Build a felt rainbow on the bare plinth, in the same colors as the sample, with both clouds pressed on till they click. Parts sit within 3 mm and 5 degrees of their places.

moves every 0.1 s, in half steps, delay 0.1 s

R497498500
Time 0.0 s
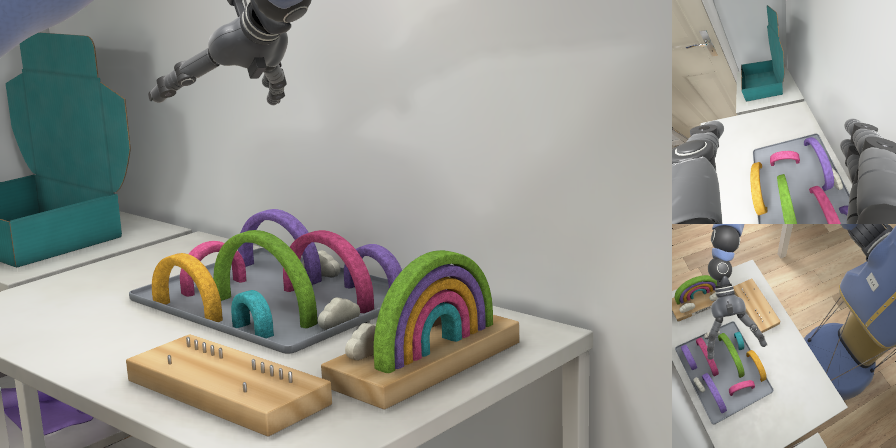C516 R449562664457557570588509547152t500408677i515590678m485590678e482477498

B500500495
B500500484
B500500468
B500500453
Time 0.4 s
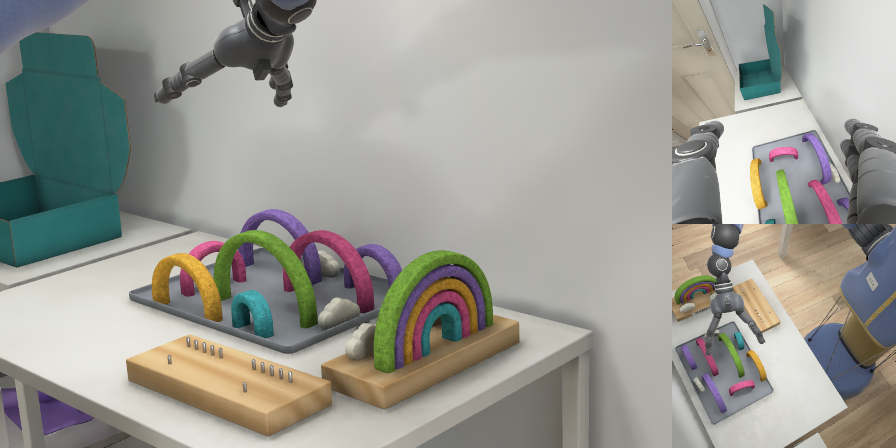C516 R454563658460557572590509543152t500408677i515590678m485590678e480477489

B500500441
B500500434
B500500430
B500500430
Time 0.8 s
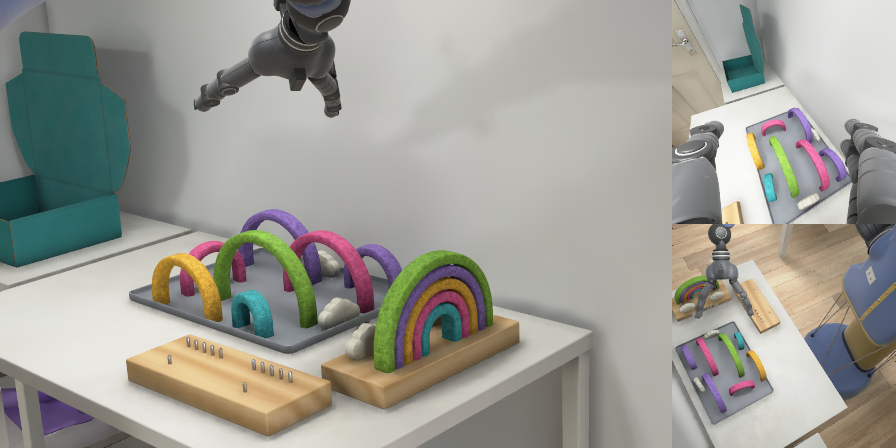C516 R474562627474557578596509525152t500408677i515590678m485590678e467477457

B500500435
B500500444
B500500456
B500500471
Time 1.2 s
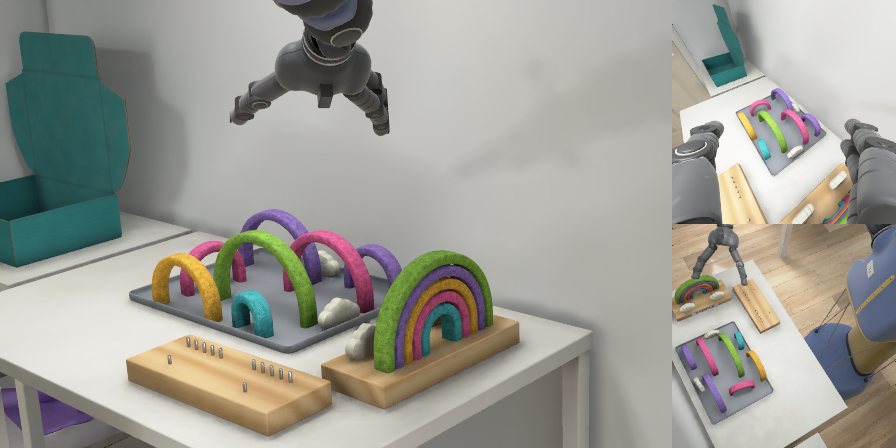C516 R486562597488557581599509508152t500408677i515590678m485590678e451477431

B500500487
hold
hold
hold
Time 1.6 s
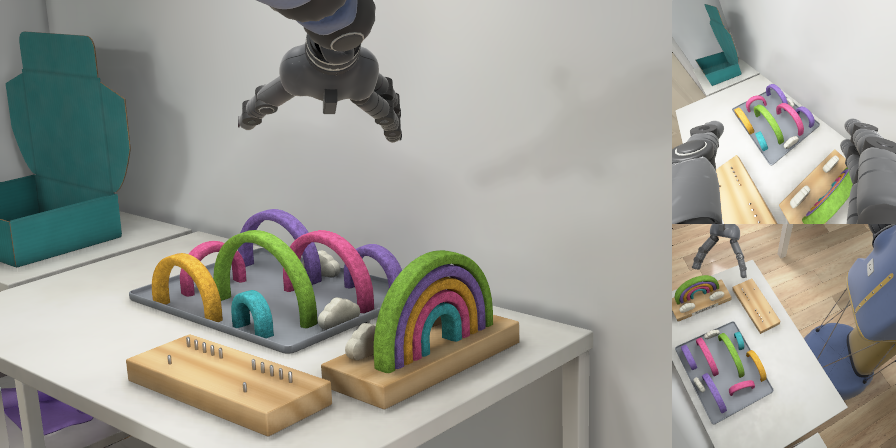C516 R487562593490557581599509506152t500408677i515590678m485590678e448477428

hold
R498508518494502503500t500504500i500496500m500496500e518514516
R501522540488506505500t500512500i500488500m500488500e534520537
R501530551480510510500e538512557
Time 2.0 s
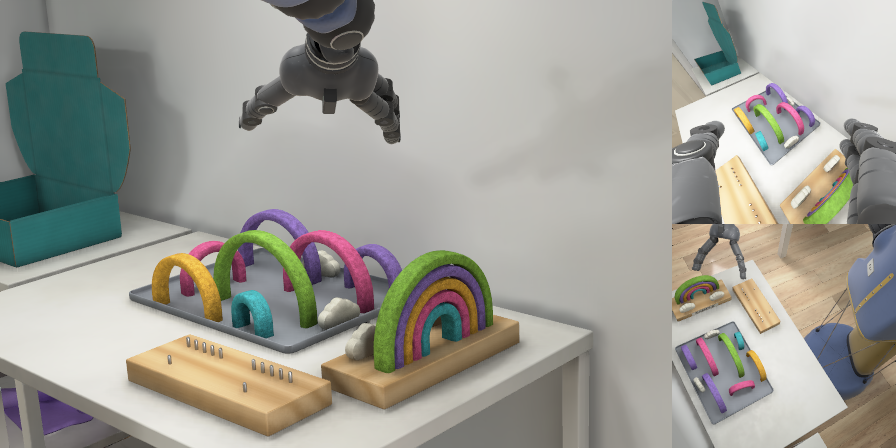C516 R487565597490560579599511504149t500413677i515585679m485585679e451478432

R501530551474514513500t500510499i500490499m500490499e535498571
R499528547471518513500t500507499i500490499m500490499
R498530545471518513500t500506500i500489500m500489500
R499530544471518513500t500506500i500488500m500488500
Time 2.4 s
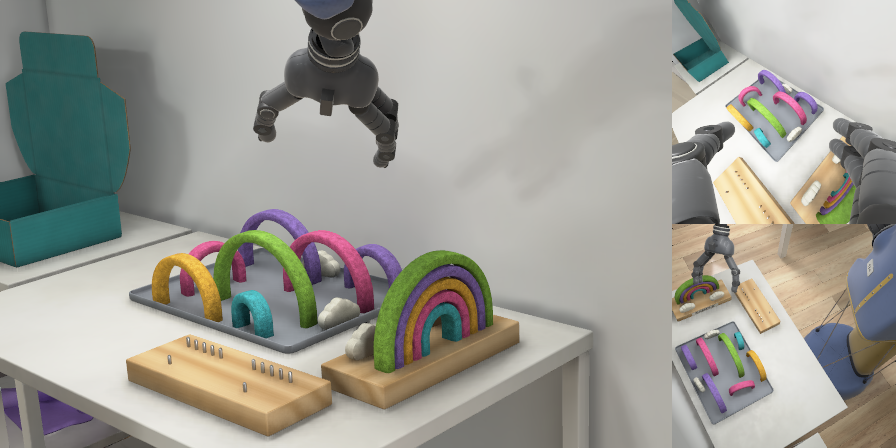C516 R488572607491574567597521489123t500425677i515570678m485570678e457474449

R499534544470520511500t500507500i500487500m500487500
R501534543470522509500t500508500i500488500m500488500
R501536543470522509500t500508500i500488500m500488500
R498538540470522509500t500508500i500488500m500488500
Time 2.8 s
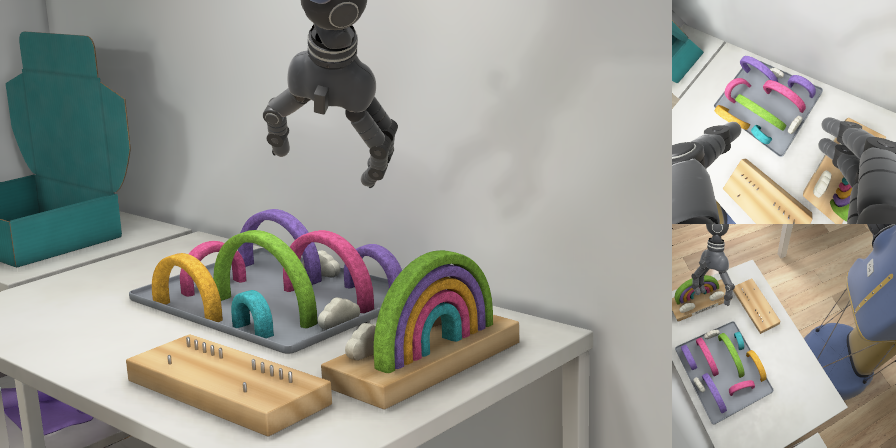C516 R489581615494586551592525470099t500434677i515556678m485556678e460468472

R500540538471522507500t500509500i500488500m500488500
R498540537471522504500t500509500i500488500m500488500e511504609
R500542535471522504500t500510500i500488500m500488500e515520605
R500544533470524503500t500509500i500488500m500488500e511520609
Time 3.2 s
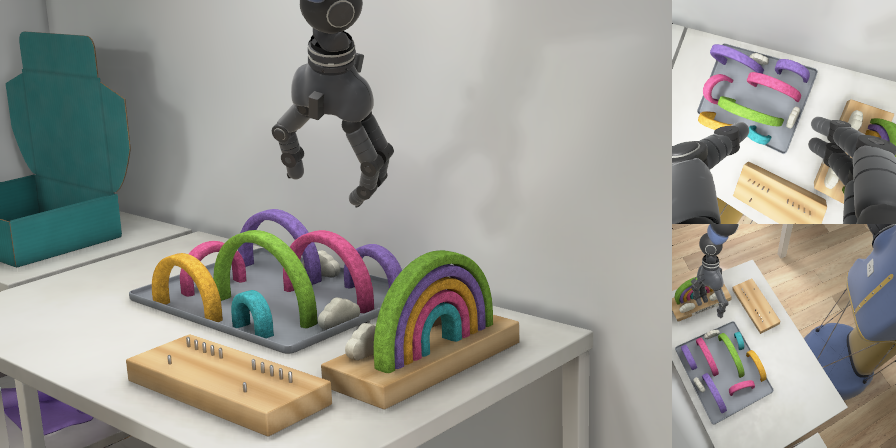C516 R489590622496595532584521450074t500445677i515541678m485541678e462468494

R499548528470524503500t500511500i500488500m500488500e500514616
R497548527472524502500t500512500i500490500m500490500
R498550524472524499500t500512500i500495500m500495500
R496556520473524497500t500512500i500497500m500497500
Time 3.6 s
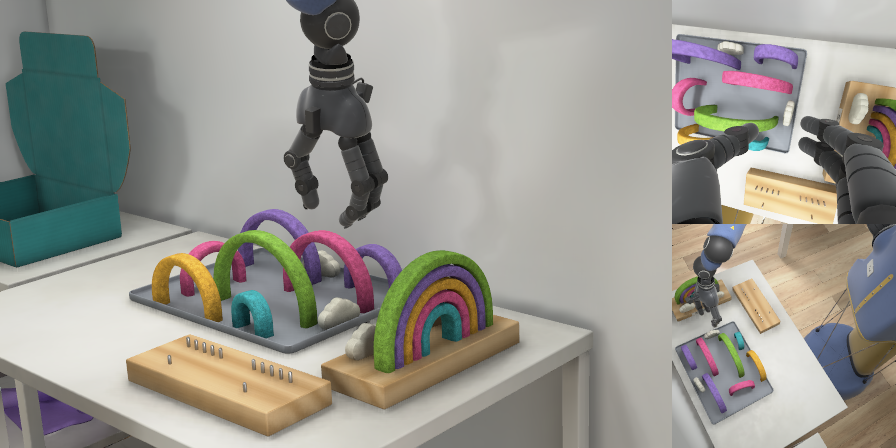C516 R490601627498599512573510433048t500459677i515529678m485529678e461471518

R496562517475522496500t500512500
R497560508483514496500t500504499i500495499m500495499
R497550503t500503500i500499500m500499500
R499528499t500504499i500497499m500497499
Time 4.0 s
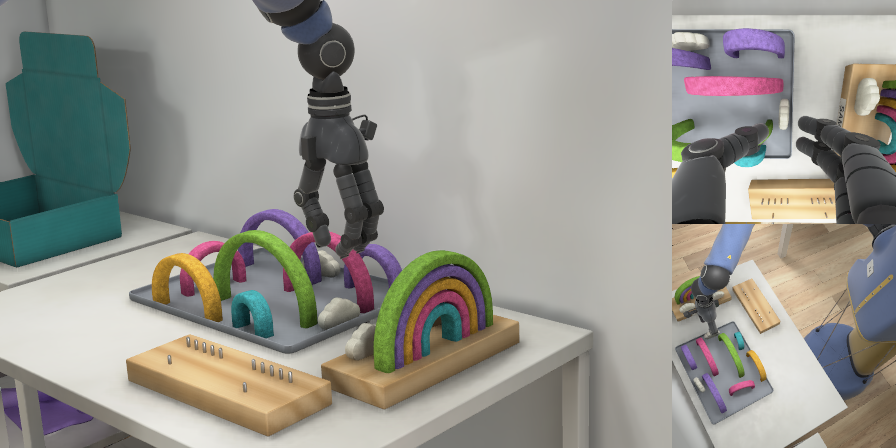C516 R490614629500600500565500424036t500468676i515526678m485526678e460477532

R499508501500500500500t500511497i500494498m500494498
R497500503t500501500i500501500m500501500
Rt500499501i500503501m500503501
Rt500496502
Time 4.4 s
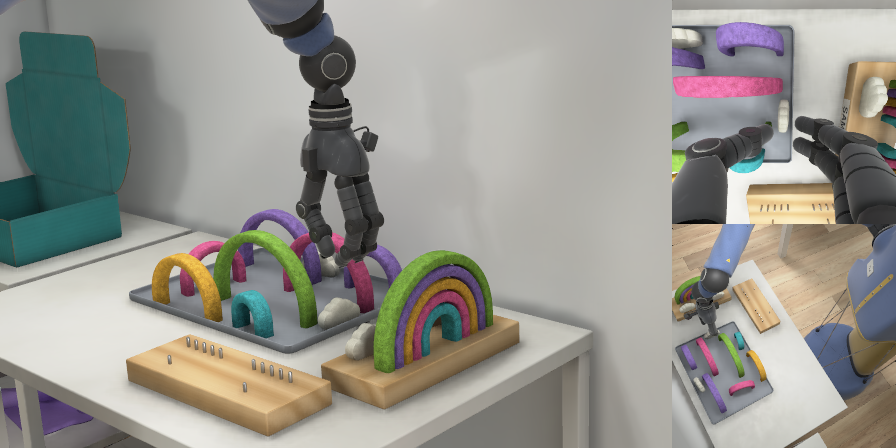C516 R490616629500600500565500424031t500472676i515525677m485525677e461478533

hold
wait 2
R497496500
R494494500
hold
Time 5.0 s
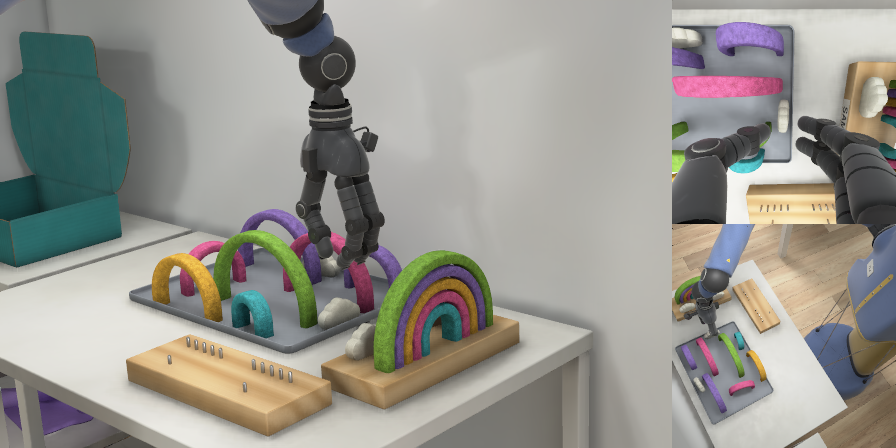C516 R490616629500600500566500424034t500471677i515527678m485527678e461478533

hold
R499498501
hold
R497498500
R494502500
R493512501
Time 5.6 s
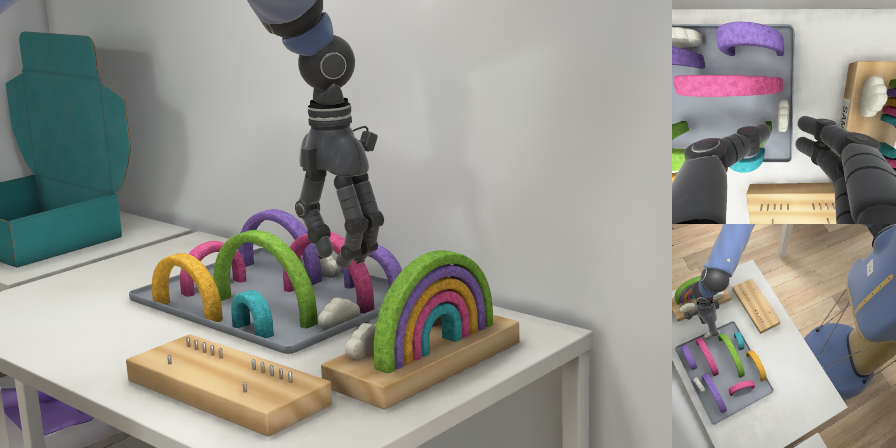C516 R489616629500600500566500424034t500471677i515527678m485527678e461478533

R494530500e523544498
R497542500e530560497
R500546500e521548502
R499540501e512534510
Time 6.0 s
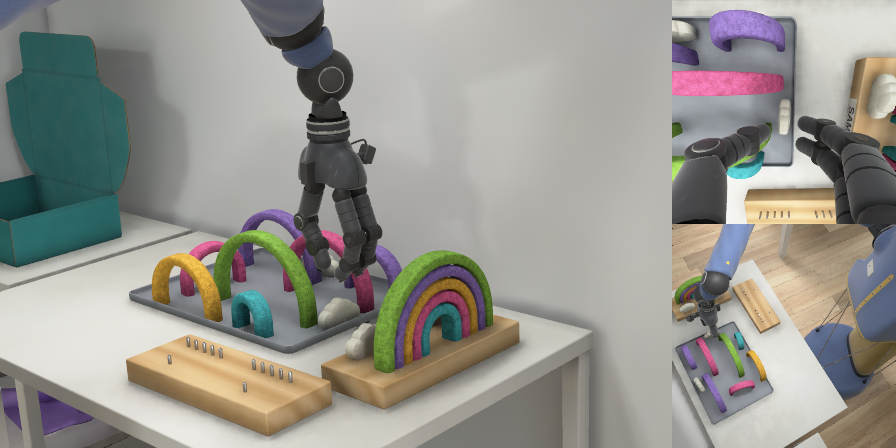C516 R489623629500600500566500425034t500471677i515527678m485527678e465486533

R496536501
R496534501
R497532500
R497526500
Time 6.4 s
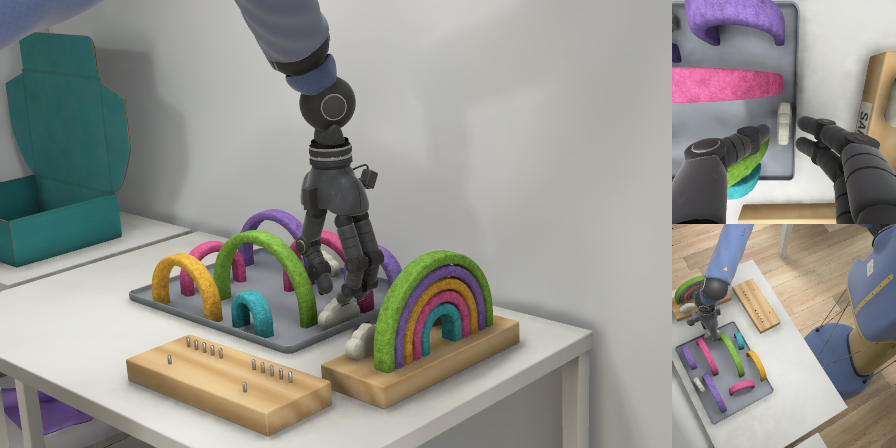C516 R489631629500600500566500425034t500471677i515527678m485527678e467492534

R497520500
R499512501
R499506501
R497502500
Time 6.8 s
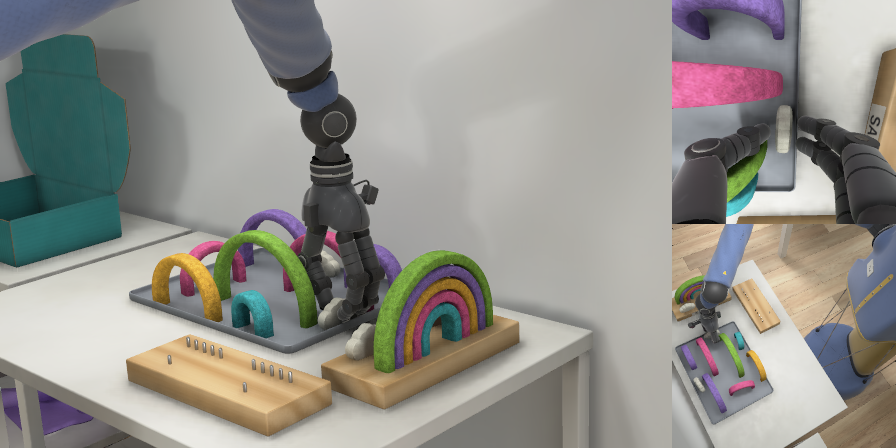C516 R489635629500600500566500424034t500471677i515527678m485527678e467494535

hold
hold
hold
Rt500505500i500496500m500496500
hold
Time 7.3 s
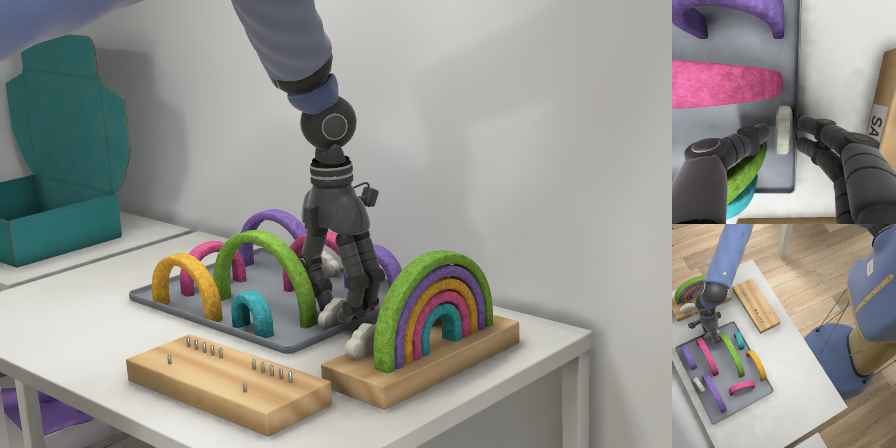C516 R489636629500600500566500424033t500472677i515527678m485527678e467494534

Rt500505500i500495500m500495500
Rt500505500i500496500m500496500
Rt500505500i500496500m500496500
Rt500505500i500496500m500496500
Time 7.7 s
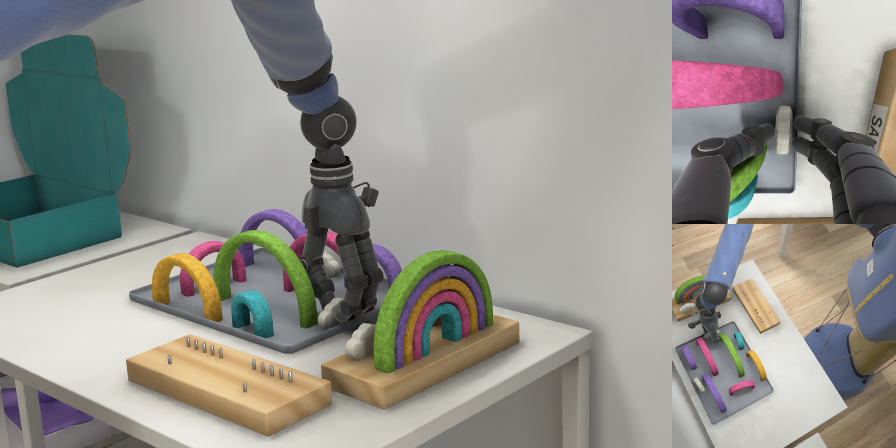C516 R489636629500600500566500424020t500478677i515521678m485521678e467494534

Rt500505500i500496500m500496500
Rt500501500i500500501m500500501
Rt500503498i500498499m500498499
Rt500504498
R499486501t500505498i500496498m500496498
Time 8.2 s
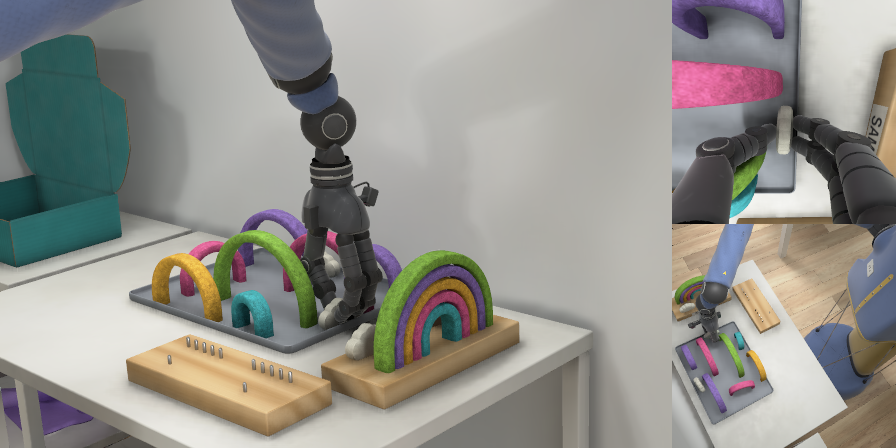C516 R489636629500600500566500424017t500481677i515520678m485520678e467494534

R497460500500504500500i500496499m500496499
R495436494500512500500
R491420487500524500500
R487416477500532500500
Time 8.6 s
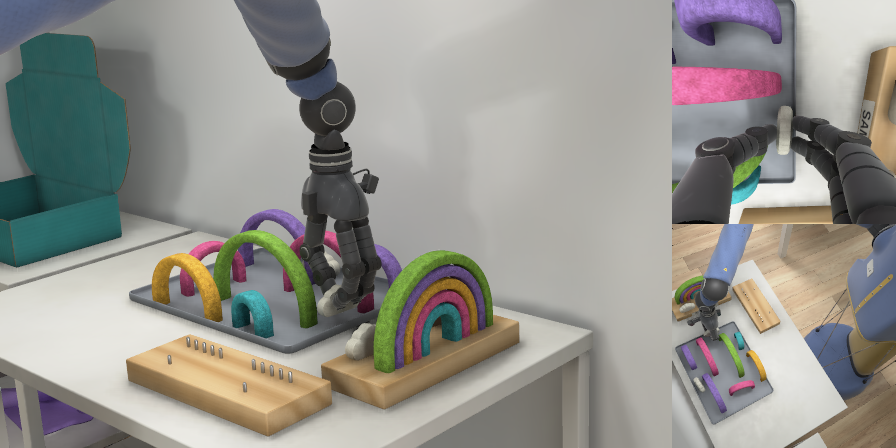C516 R488627628500600500561500421015t500481676i515519678m485519678e466488530

R484422468500536500500
R481434461499538501500
R478442455499536501500
R476450447499536501500e498476445
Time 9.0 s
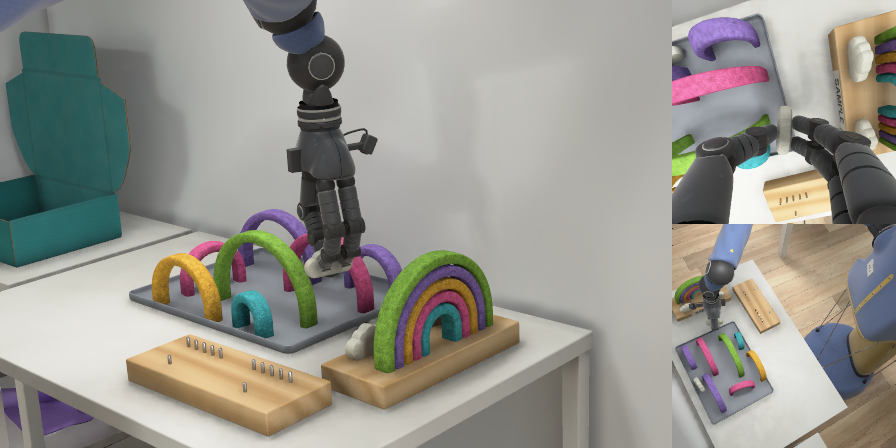C516 R485611620500600501537500407015t500481676i515519678m485519678e466480518

R471456442499536501500
R469464436499538501500
R469472433499538501500
R470478432499536501500
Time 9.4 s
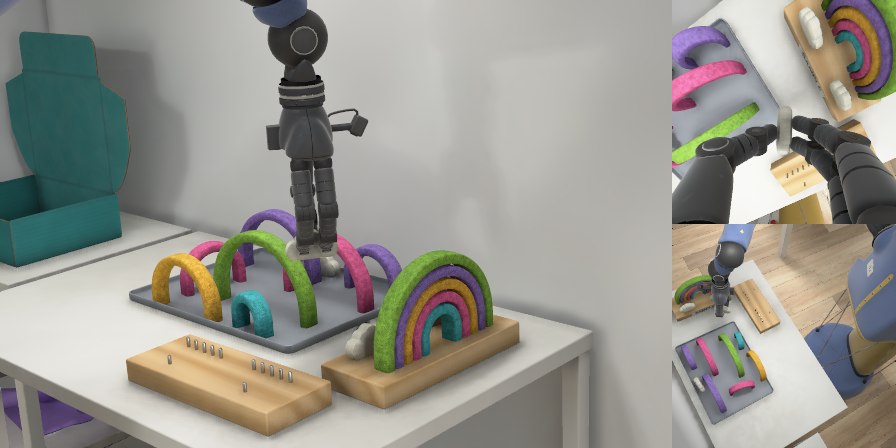C516 R480603607500600501510501401015t500481676i515519678m485519678e466476503

R469484431499536501500
R466492431499536501500
R466496431499536501500e500504432
R466502431499536501500
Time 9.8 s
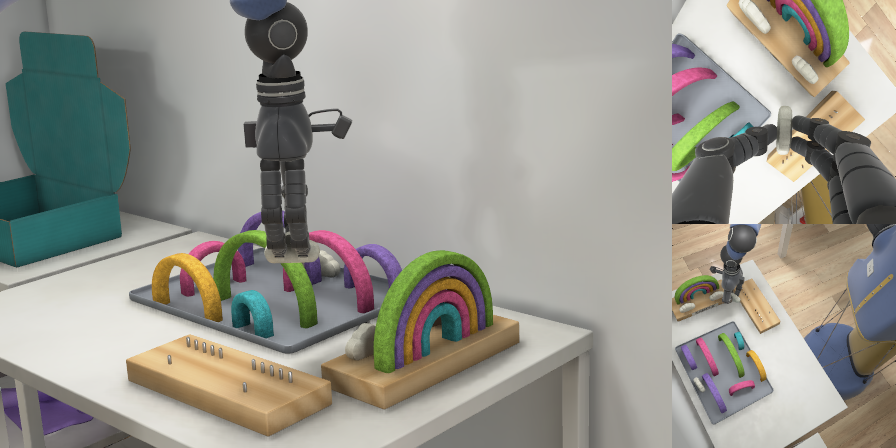C516 R473601592500600501483501401015t500481676i515519678m485519678e466476487

R468504429499536501500
R469510431499536501500
R469516431499536501500
R469524433499536501500e500520441
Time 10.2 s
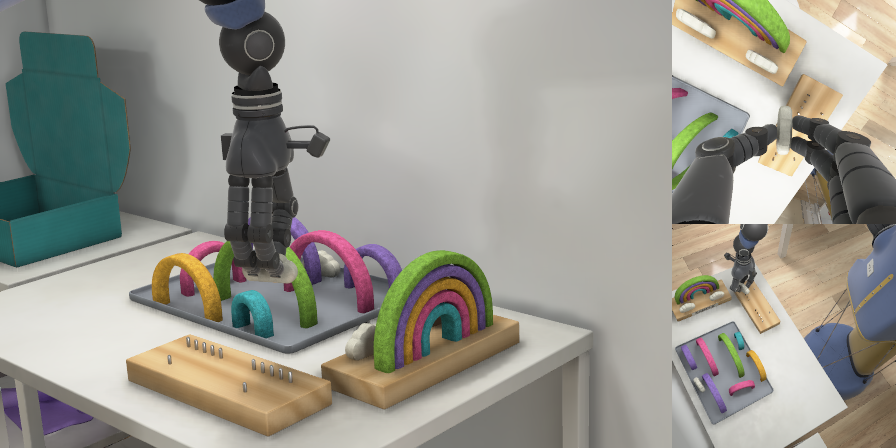C516 R467603576500600500457500410015t500481676i515519678m485519678e466480472

R469528436499536501500
R471542442499534501500
R474562448499530501500
R482570462497520500500
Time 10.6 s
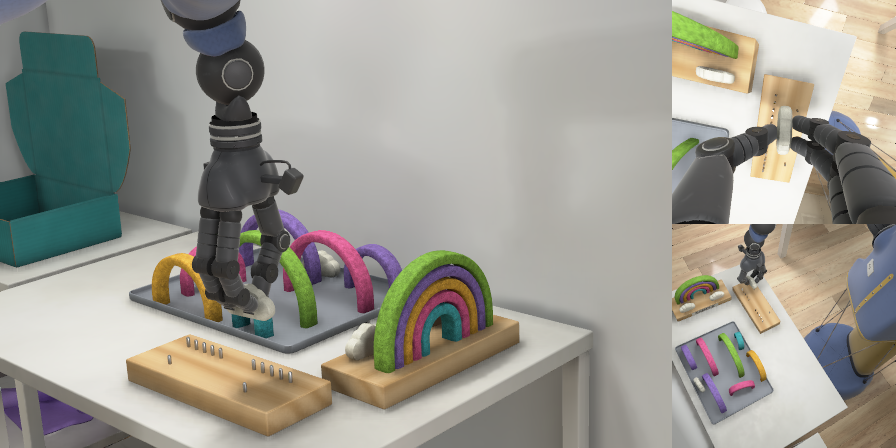C516 R461611563500600500436500424015t500481676i515519678m485519678e467486461

R492560483499510499500e514538495
R494540497
R496518501
R497504503
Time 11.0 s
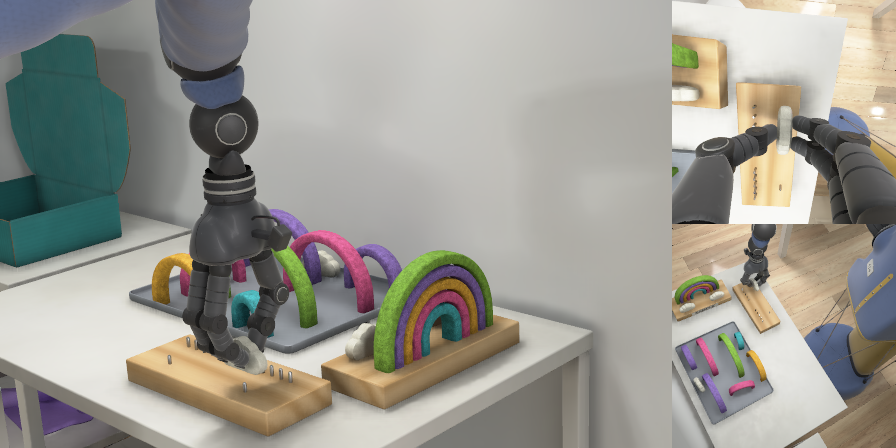C516 R460623559500600499430500428015t500481676i515519678m485519678e469492461

R497500503
hold
hold
hold
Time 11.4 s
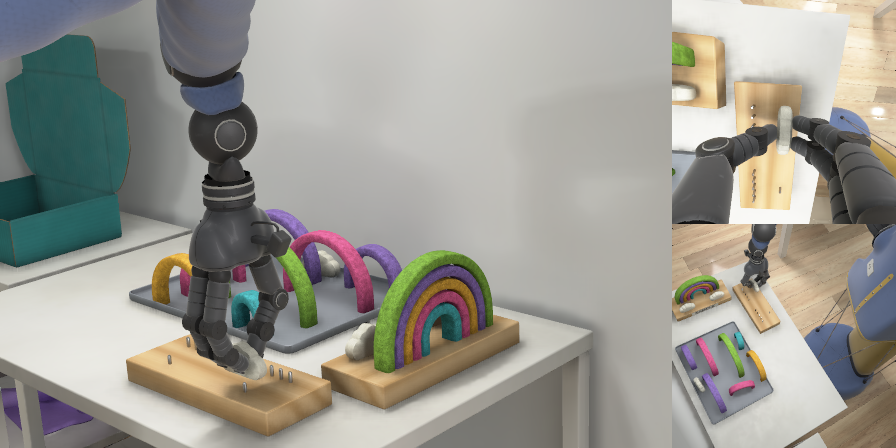C516 R460623559500600500430500428015t500481676i515519678m485519678e470492462

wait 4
R497498500499500501500
R497500500497500503500
R497504500
R499508501
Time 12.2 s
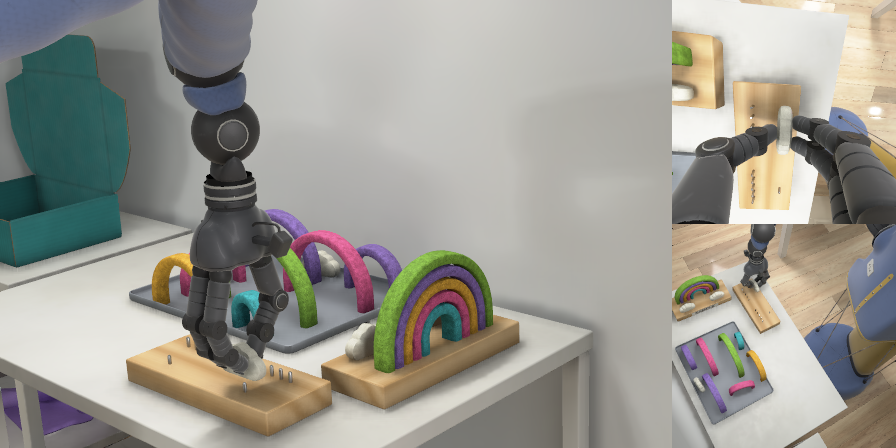C516 R460624559499600498431498428015t500481676i515519678m485519678e470492462

R499514501
R499518501
R497512500
R497504500
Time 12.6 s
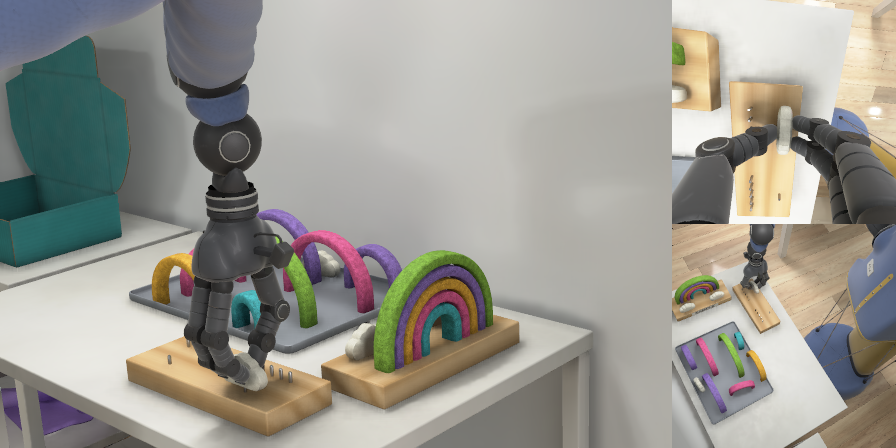C516 R460627559499600498431498428015t500481676i515519678m485519678e471495463

hold
R497498503
hold
hold
R497504500t500506498i500495498m500495498
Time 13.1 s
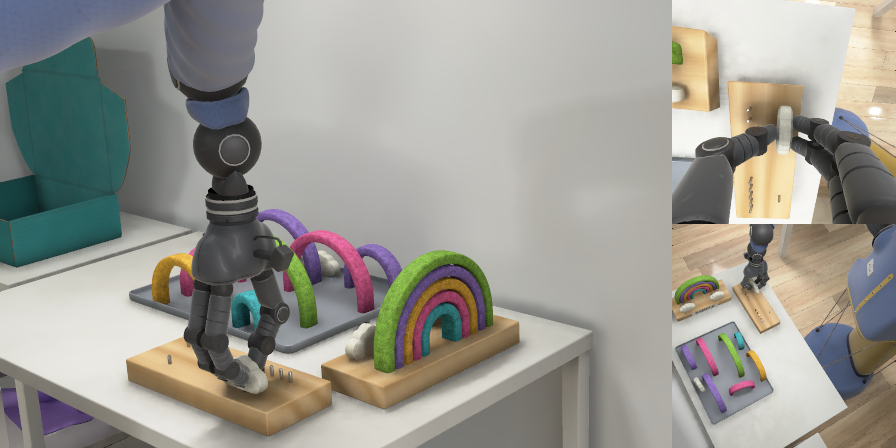C516 R460627559499600498430498428016t500481676i515519678m485519678e471495463

R497508500t500513495i500489496m500489496
R499510501t500522491i500482493m500482493
R499510501t500524489i500481492m500481492
R499516501
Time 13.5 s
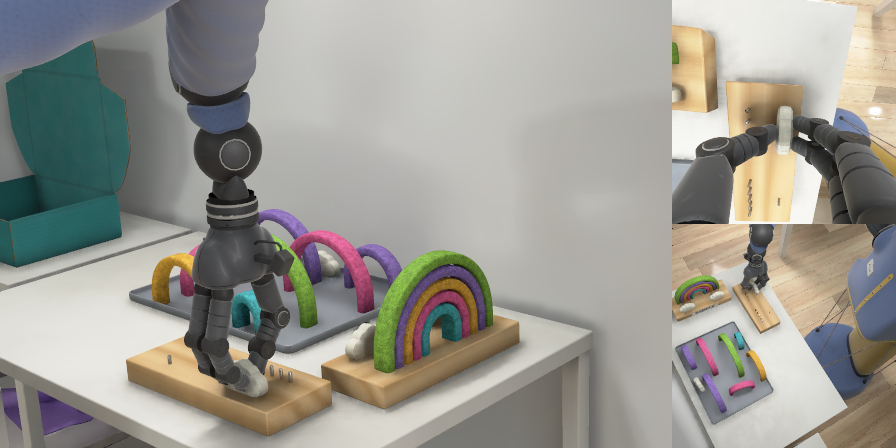C516 R460629559499600498431498428014t500482676i515518677m485518678e471496464

R497522500m500481492
R497526500t500524489m500481493e505514506
R497528500i500481493
R497528500
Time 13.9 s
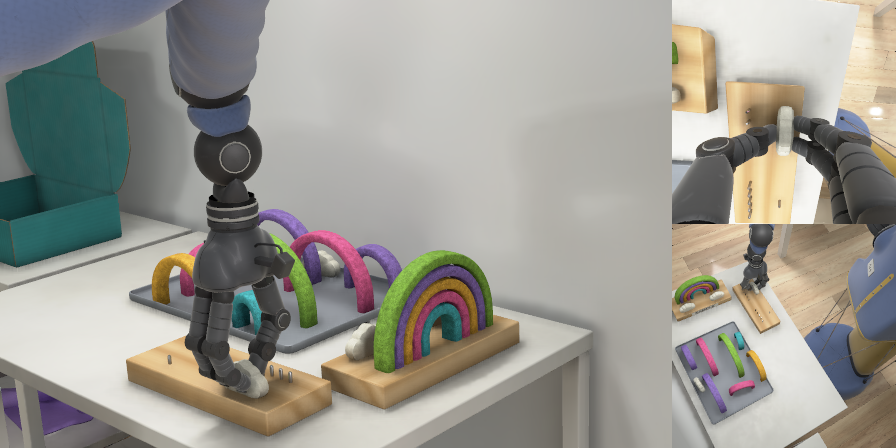C516 R460630559499600498431498428013t500483675i515519677m485519677e472496464

hold
R496528498
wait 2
R494520500
R496512501
R496504501
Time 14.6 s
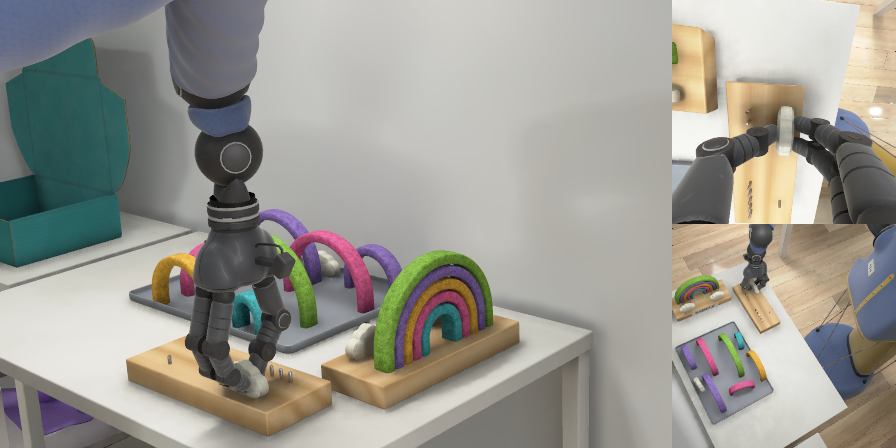C516 R460630559499600498431498428013t500483675i515519677m485519677e472496464

R496498501
R496498501
hold
hold
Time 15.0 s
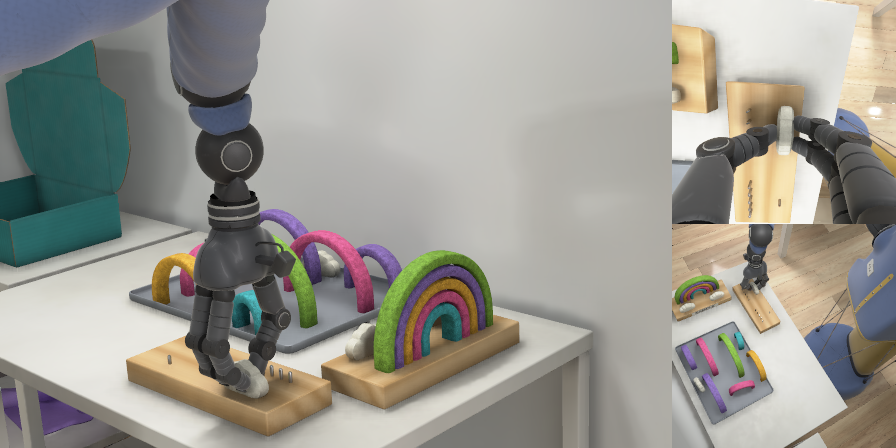C516 R460629559499600498430498428014t500482676i515519677m485519677e471496464

R496498501t500519492i500485495m500485495
R497494500t500513495i500489497m500489497
R497492500t500510497i500493498m500493498
R497492503t500508498i500494499m500494499
R497492503t500506498i500496499m500496499
Rt500505498i500496499m500496499
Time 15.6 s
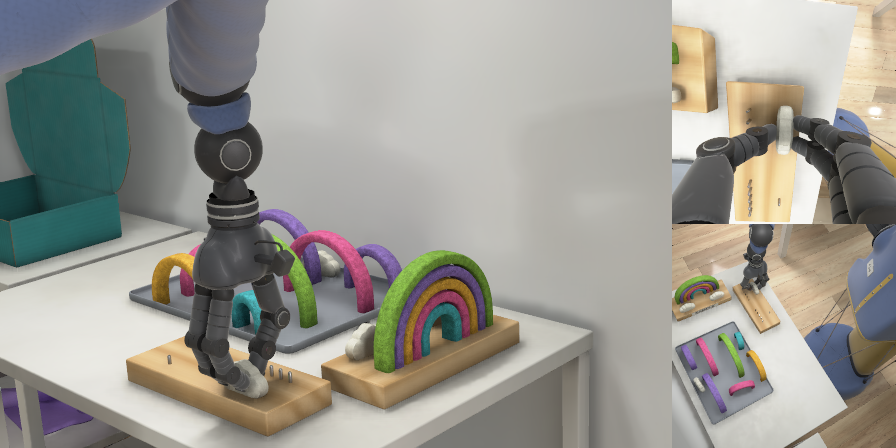C516 R460629559499600498431498428016t500481677i515520678m485520678e471495464

Rt500504499i500497499m500497499
Rt500503499
Rt500502499i500498499m500498499
R499494501t500501500i500499500m500499500
